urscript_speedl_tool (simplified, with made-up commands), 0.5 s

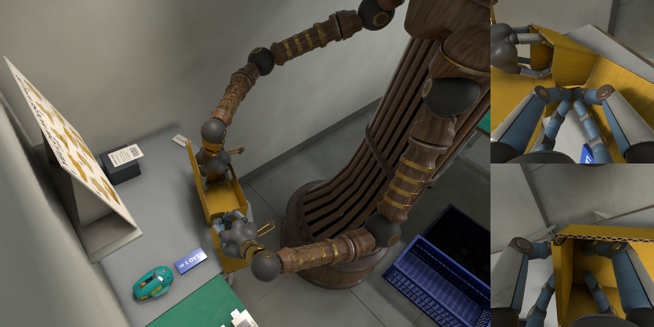R -71 987 789, -5 99 12, -42 9 -90, 67, tips 0 -45 179, 37 -1 176, 1 42 174, -45 0 179. L -13 966 575, -42 50 76, 85 50 14, 16, tips 0 18 179, 16 0 178, 0 -18 179, -18 0 179. Base. Camera 1808, 5 75 66, 100 -6 0

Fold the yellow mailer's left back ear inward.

right: speedl(in_tool([-0.001, 0.000, 0.000, 0.00, 0.00, 0.00]), a=5)
right: rq_move(168)
right: set_thumb([0.000, 0.000, 0.000])
right: set_index([0.000, 0.000, 0.000])
right: set_middle([0.000, 0.000, 0.000])
right: set_ring([0.000, 0.000, 0.000])
left: speedl(in_tool([0.037, -0.035, 0.098, 0.24, -0.13, 0.15]), a=5)
left: rq_move(234)
left: set_thumb([0.000, 0.000, 0.000])
left: set_index([-0.001, -0.008, 0.002])
left: set_middle([0.005, -0.003, 0.005])
left: set_ring([0.000, 0.000, 0.000])
set_base([0.000, 0.000, 0.000])
